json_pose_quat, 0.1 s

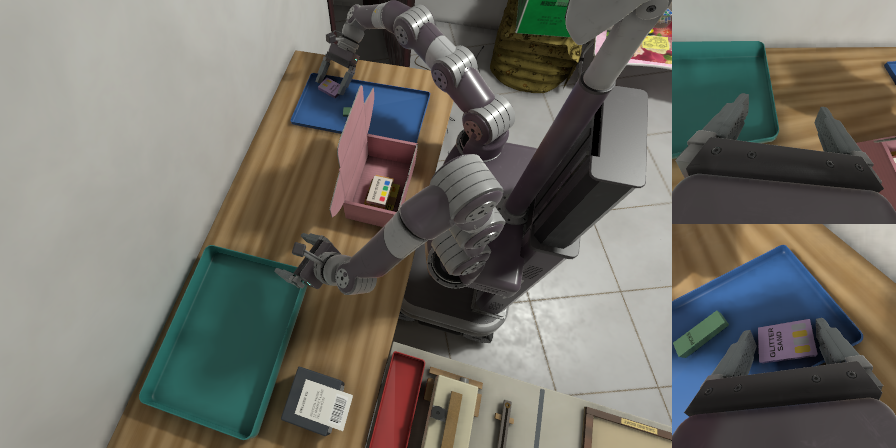R 571 -342 25, 27 73 -63, 94 -35 0, 85. L 428 311 172, 78 -21 -59, -27 -96 -2, 94. Base. Camera 143 567 1056, 22 -37 -90, -95 -31 -11
{"right": {"position": [0.571, -0.342, 0.025], "rotation": [0.247, -0.741, -0.514, -0.355], "gripper": 0.085}, "left": {"position": [0.428, 0.311, 0.172], "rotation": [0.053, 0.881, -0.128, 0.452], "gripper": 0.094}, "base": [0.000, 0.000, 0.000]}

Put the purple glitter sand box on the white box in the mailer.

{"right": {"position": [0.571, -0.343, 0.025], "rotation": [0.247, -0.741, -0.514, -0.354], "gripper": 0.072}}
